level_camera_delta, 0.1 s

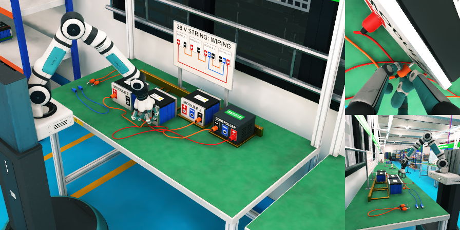R -114 1340 2027, 18 97 17, 66 1 -75, 18, tips 0 -12 150, -18 8 92, 9 17 145, -10 17 146, -26 -8 108. Base. Camera 1394, 0 54 84, 100 -1 0

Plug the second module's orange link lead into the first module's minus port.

R501500501499501501485t500525485i500500500m493485491r508484491l499500500 B500500500
